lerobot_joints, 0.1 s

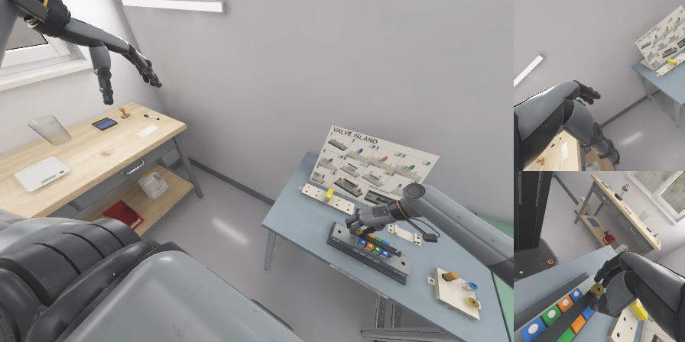R joints 53 51 -64 83 110 -68 -82, 541 -149 109, 1 0 -100, -37 93 0, 30, tips 16 24 123, 26 71 125, 6 69 123, -13 40 62. L joints -40 76 85 120 101 -98 11, 330 508 553, 0 0 -100, -100 0 0, 96, tips 17 13 122, 29 -106 123, 6 -107 125, -18 -107 121. Torso joints 816. Base. Camera 119 40 720, 58 35 -73, 51 -86 0
{"right_j1.pos": 52.8, "right_j2.pos": 50.9, "right_j3.pos": -63.8, "right_j4.pos": 83.3, "right_j5.pos": 109.9, "right_j6.pos": -68.1, "right_j7.pos": -81.8, "right_grip.pos": 31, "right_thumb_x.pos": 15.6, "right_thumb_y.pos": 24.1, "right_thumb_z.pos": 123.1, "right_index_x.pos": 25.7, "right_index_y.pos": 71.0, "right_index_z.pos": 124.7, "right_middle_x.pos": 5.6, "right_middle_y.pos": 69.3, "right_middle_z.pos": 123.5, "right_ring_x.pos": -13.2, "right_ring_y.pos": 40.2, "right_ring_z.pos": 61.9, "left_j1.pos": -39.6, "left_j2.pos": 75.5, "left_j3.pos": 84.9, "left_j4.pos": 120.2, "left_j5.pos": 100.9, "left_j6.pos": -97.8, "left_j7.pos": 11.0, "left_grip.pos": 100, "left_thumb_x.pos": 16.9, "left_thumb_y.pos": 12.7, "left_thumb_z.pos": 121.9, "left_index_x.pos": 29.1, "left_index_y.pos": -106.0, "left_index_z.pos": 123.5, "left_middle_x.pos": 5.6, "left_middle_y.pos": -106.9, "left_middle_z.pos": 124.6, "left_ring_x.pos": -18.0, "left_ring_y.pos": -107.0, "left_ring_z.pos": 121.0, "t1.pos": 815.6, "forward.pos": 0.0, "left.pos": 0.0, "turn_left.pos": 0.0}

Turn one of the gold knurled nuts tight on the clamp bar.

{"right_j1.pos": 58.4, "right_j2.pos": 40.7, "right_j3.pos": -65.4, "right_j4.pos": 70.5, "right_j5.pos": 108.5, "right_j6.pos": -87.2, "right_j7.pos": -106.4, "right_grip.pos": 33, "right_thumb_x.pos": 16.4, "right_thumb_y.pos": 22.8, "right_thumb_z.pos": 123.0, "right_index_x.pos": 25.5, "right_index_y.pos": 71.0, "right_index_z.pos": 124.5, "right_middle_x.pos": 5.6, "right_middle_y.pos": 71.9, "right_middle_z.pos": 124.2, "right_ring_x.pos": -13.2, "right_ring_y.pos": 40.2, "right_ring_z.pos": 65.9, "left_j1.pos": -39.6, "left_j2.pos": 75.5, "left_j3.pos": 85.0, "left_j4.pos": 120.2, "left_j5.pos": 101.0, "left_j6.pos": -97.9, "left_j7.pos": 11.0, "left_grip.pos": 100, "left_thumb_x.pos": 16.9, "left_thumb_y.pos": 12.7, "left_thumb_z.pos": 121.9, "left_index_x.pos": 29.1, "left_index_y.pos": -106.0, "left_index_z.pos": 123.5, "left_middle_x.pos": 5.6, "left_middle_y.pos": -106.9, "left_middle_z.pos": 124.6, "left_ring_x.pos": -18.0, "left_ring_y.pos": -107.0, "left_ring_z.pos": 121.0, "t1.pos": 815.6, "forward.pos": -0.1, "left.pos": 0.0, "turn_left.pos": 0.0}
